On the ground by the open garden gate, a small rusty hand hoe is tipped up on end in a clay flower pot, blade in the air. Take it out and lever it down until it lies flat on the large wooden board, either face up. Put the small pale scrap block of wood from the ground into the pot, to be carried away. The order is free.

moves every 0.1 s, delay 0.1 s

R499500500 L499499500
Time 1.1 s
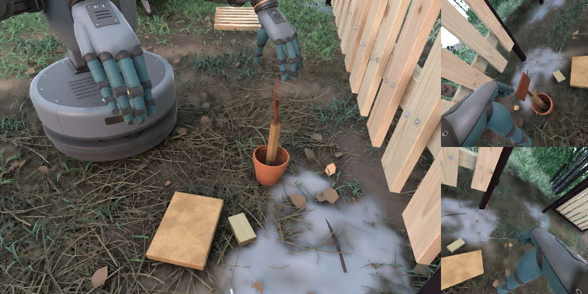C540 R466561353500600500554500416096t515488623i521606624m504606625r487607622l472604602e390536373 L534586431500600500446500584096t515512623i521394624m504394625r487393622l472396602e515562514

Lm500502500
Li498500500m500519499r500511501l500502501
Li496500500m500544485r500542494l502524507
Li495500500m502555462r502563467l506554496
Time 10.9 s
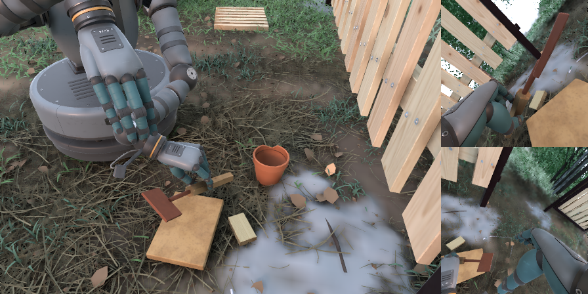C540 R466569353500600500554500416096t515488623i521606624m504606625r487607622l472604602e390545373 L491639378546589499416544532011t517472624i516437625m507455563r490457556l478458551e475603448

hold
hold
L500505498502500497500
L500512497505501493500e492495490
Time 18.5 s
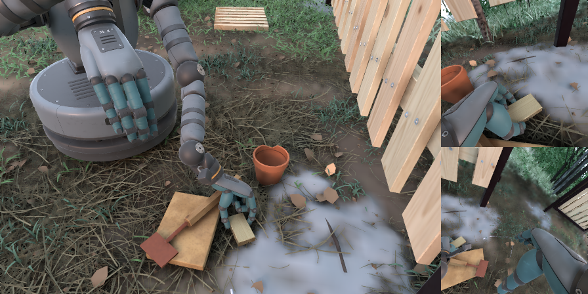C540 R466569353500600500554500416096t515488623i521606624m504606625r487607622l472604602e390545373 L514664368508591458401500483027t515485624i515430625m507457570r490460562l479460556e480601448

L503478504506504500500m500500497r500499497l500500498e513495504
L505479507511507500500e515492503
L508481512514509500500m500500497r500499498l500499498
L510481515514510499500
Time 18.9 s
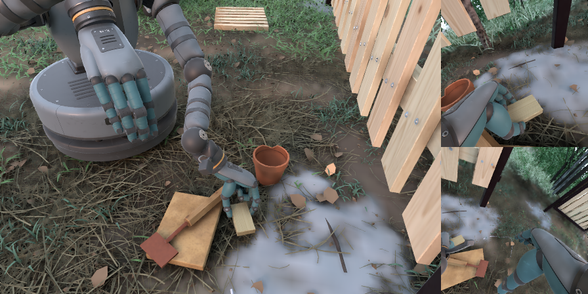C540 R466569353500600500554500416096t515488623i521606624m504606625r487607622l472604602e390545373 L516654371505595469400502491026t515485624i515431625m507457566r490459558l479460553e485599450

L512480518514510499500
L513480520515510500500m500499499r500499499l500499499
L514480520515509500500
L513480520514509499500
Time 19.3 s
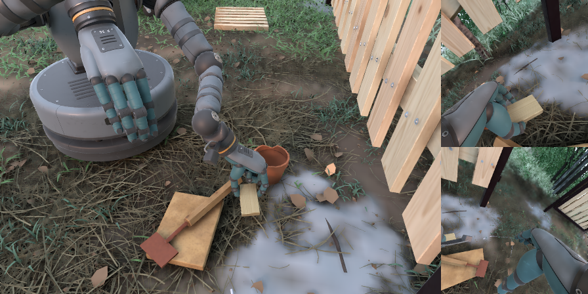C540 R466569353500600500554500416096t515488623i521606624m504606625r487607622l472604602e390545373 L521646380503599490400504507027t515485624i515431625m507456563r490458557l478458552e493596454

L513481520514510499500m500499499r499499499
L513481520515510500500
L513481520515509500500
L513480519515509499500
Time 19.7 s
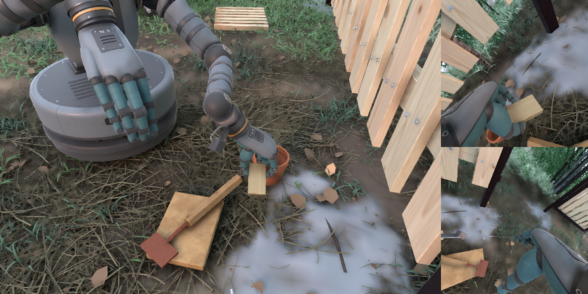C540 R466569353500600500554500416096t515488623i521606624m504606625r487607622l472604602e390545373 L527638389504599512402502522027t515485624i515431625m507455562r490458556l478458551e500592457

L513482519515510499500
L513483519514510500500e512486505
L512484520514509499500e512486505
L512486520515509499500
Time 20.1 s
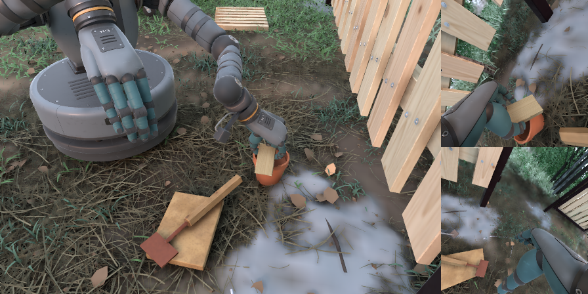C540 R466569353500600500554500416096t515488623i521606624m504606625r487607622l472604602e390545373 L533630399509594532407497536027t515485624i515431625m507455562r490458556l478458551e505586459

L511489521515509499500
L510490522515509499500
L510493523515508499500
L508496523514507499500
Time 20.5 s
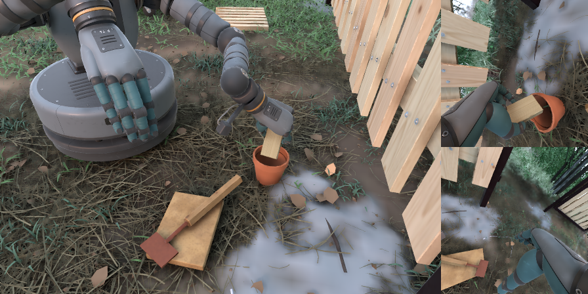C540 R466569353500600500554500416096t515488623i521606624m504606625r487607622l472604602e390545373 L539625409517584551412489547027t515485624i515431625m507455562r490458556l478458551e509582462

L505498518510506499500
L504499513507504499500
L502500507504502499500
hold
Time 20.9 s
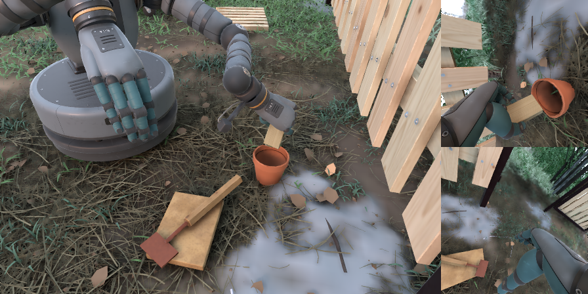C540 R466569353500600500554500416096t515488623i521606624m504606625r487607622l472604602e390545373 L542624416523576561416483552027t515485624i515431625m507455562r490458556l478458551e512581466

hold
L499499500
L499501500
L499510499
L498521497
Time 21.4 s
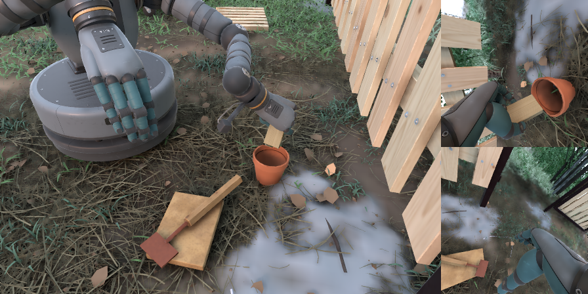C540 R466569353500600500554500416096t515488623i521606624m504606625r487607622l472604602e390545373 L542625416523576561416484552027t515485624i515431625m507455562r490458556l478458551e512581467

L497530496
L497532495
L498527497
L499520498
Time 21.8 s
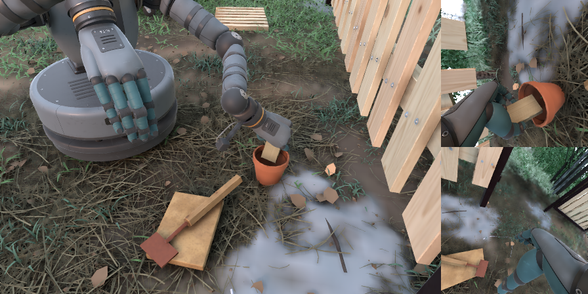C540 R466569353500600500554500416096t515488623i521606624m504606625r487607622l472604602e390545373 L540638414523575562416483552027t515485624i515431625m507455562r490458556l478458551e508586464

L499517498
L499514497
L499508499
hold
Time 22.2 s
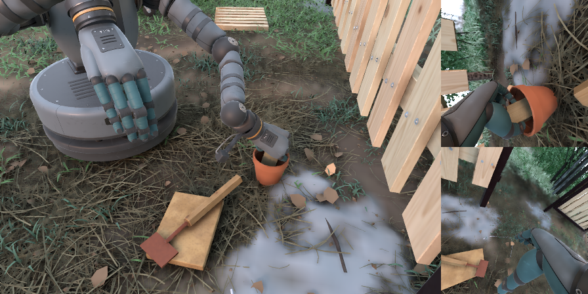C540 R466569353500600500554500416096t515488623i521606624m504606625r487607622l472604602e390545373 L540645414523575561416483552027t515485624i515431625m507455562r490458556l478458551e505589462

Lt501477496r500499500
hold
Lt501480497i503518495
Lt500492499i501508498
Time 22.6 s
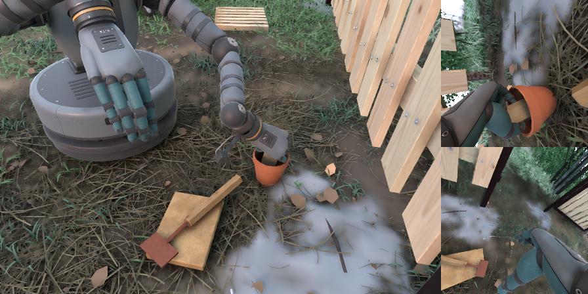C540 R466569353500600500554500416096t515488623i521606624m504606625r487607622l472604602e390545373 L540645414523576561416484552027t515485624i515431625m507455562r490457556l478458551e505589462

L500500500t501500500i500499500r500501500
Lt501501500
Lt500501500i500498500
Lt500502500i500498500
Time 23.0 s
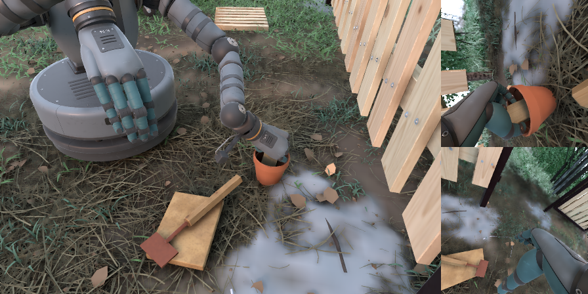C540 R466569353500600500554500416096t515488623i521606624m504606625r487607622l472604602e390545373 L540645414523576561416484552030t515488624i515429625m507455562r490458556l478458551e505589462

Lt500504500i500495500m500500501
L500492500i500490500m500501505r500501502l500500503
L500481500i500488500m500501506r500502506l501502505
L502470497i500489500m500500506r500501505l501503504
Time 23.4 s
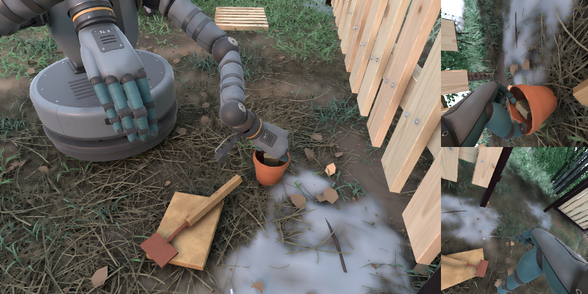C540 R466569353500600500554500416096t515488623i521606624m504606625r487607622l472604602e390545373 L540643413523576561416484552035t515490624i515423625m507456566r490459557l478458553e505589463

L505464493t499498500i500497500m499500506l501502504e507484494
L509459488t500496500i500502500m499501505r500500502e506480488
L511458484t500495500i500504500m500501504r500500502e503478483
L509465485r500500502l500500502
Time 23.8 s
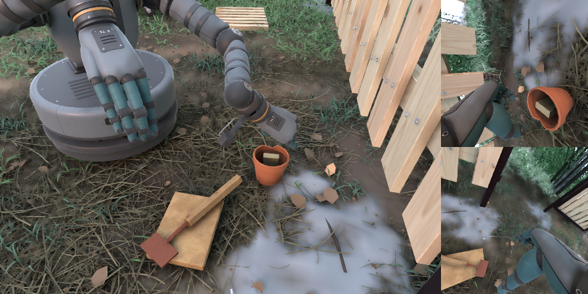C540 R466569353500600500554500416096t515488623i521606624m504606625r487607622l472604602e390545373 L543627409523576561416484552036t515488624i515418625m506456573r490460563l479461558e509582461

L507474489r500500502
L504486494r500500502
Lr500500502
L500499500
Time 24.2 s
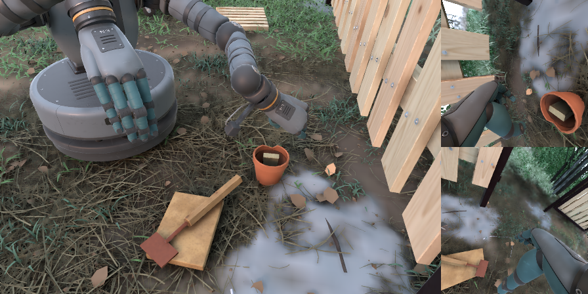C540 R466569353500600500554500416096t515488623i521606624m504606625r487607622l472604602e390545373 L546618405523576561416483552033t515486624i515420625m506457574r490460565l478461559e508576455

hold
hold
hold
hold
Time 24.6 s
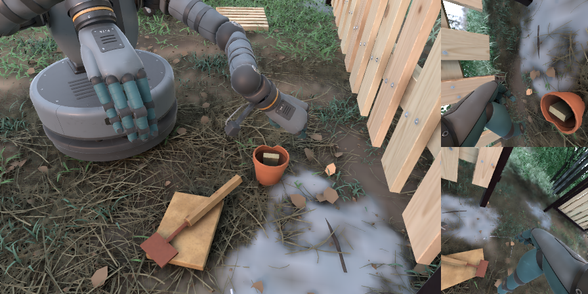C540 R466569353500600500554500416096t515488623i521606624m504606625r487607622l472604602e390545373 L546618405523576561416483552032t515486624i515420625m506457574r490460566l478461559e508576455

hold
hold
hold
hold
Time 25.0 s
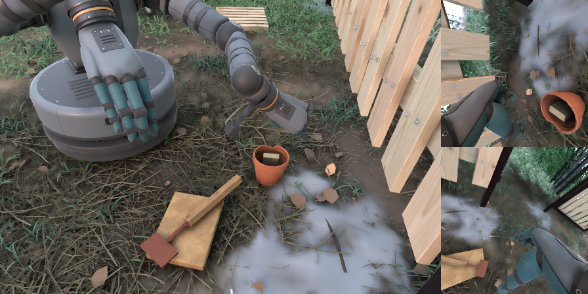C540 R466569353500600500554500416096t515488623i521606624m504606625r487607622l472604602e390545373 L546618405523576561416484552032t515486624i515420625m506457574r490460566l478461559e508576455

done
